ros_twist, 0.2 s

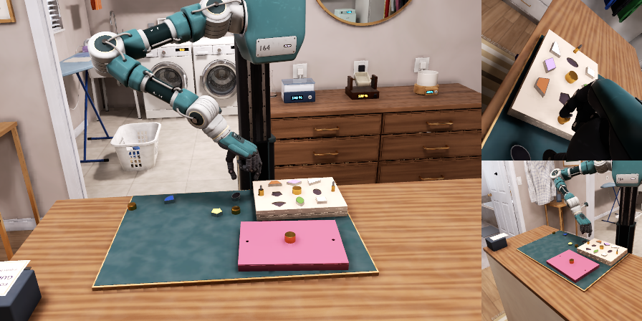R 333 -167 975, 0 0 -100, 38 92 0, 30, tips 15 15 124, 15 78 125, 6 44 74, -10 40 66, -22 39 59. Base. Camera 1406 -462 1495, -89 24 -39, 27 96 -4

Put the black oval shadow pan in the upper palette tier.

twist: {linear: {x: -0.089, y: -0.086, z: -0.122}, angular: {x: 0.00, y: 0.00, z: 0.00}}
gripper: {position: 0.030}
thumb: {thumb_x: 0.000, thumb_y: 0.000, thumb_z: 0.000}
index: {index_x: 0.000, index_y: 0.000, index_z: 0.000}
middle: {middle_x: 0.000, middle_y: 0.000, middle_z: 0.000}
ring: {ring_x: 0.000, ring_y: 0.000, ring_z: 0.000}
little: {little_x: 0.000, little_y: 0.000, little_z: 0.000}
cmd_vel: {linear: {x: 0.000, y: 0.000}, angular: {z: 0.00}}
